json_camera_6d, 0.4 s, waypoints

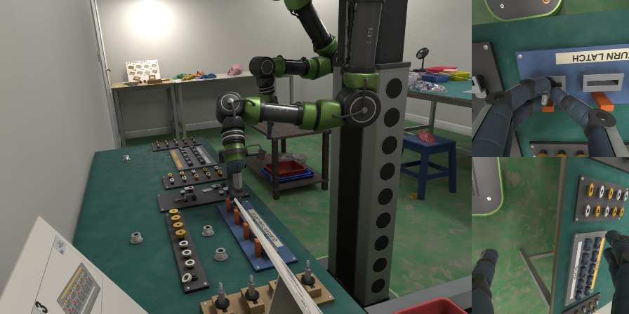R 70 -102 1335, -37 93 8, -81 -27 -52, 126, tips 0 -75 146, 12 74 147, -12 74 147. L 3 104 963, 5 92 38, 14 37 -92, 0, tips 0 7 145, 12 -8 147, -12 -9 147. Base. Camera 450, -6 -95 -31
{"right": {"position": [0.070, -0.102, 1.335], "rotation": [0.459, 0.254, -0.851, -0.810, -0.275, -0.518], "gripper": 0.126, "thumb": [0.000, -0.075, 0.146], "index": [0.012, 0.074, 0.147], "middle": [-0.012, 0.074, 0.147]}, "left": {"position": [0.003, 0.104, 0.963], "rotation": [0.990, -0.096, 0.107, 0.135, 0.373, -0.918], "gripper": 0.000, "thumb": [0.000, 0.007, 0.145], "index": [0.012, -0.008, 0.147], "middle": [-0.012, -0.009, 0.147]}, "base": [0.000, 0.000, 0.000]}

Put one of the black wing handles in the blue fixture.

{"right": {"position": [0.070, -0.102, 1.335], "rotation": [0.459, 0.255, -0.851, -0.810, -0.275, -0.518], "gripper": 0.126, "thumb": [0.000, -0.075, 0.146], "index": [0.012, 0.074, 0.147], "middle": [-0.012, 0.074, 0.147]}, "left": {"position": [0.002, 0.104, 0.963], "rotation": [0.990, -0.096, 0.107, 0.135, 0.373, -0.918], "gripper": 0.012, "thumb": [0.000, 0.016, 0.145], "index": [0.012, -0.015, 0.146], "middle": [-0.012, -0.015, 0.147]}, "base": [0.000, 0.000, 0.000]}
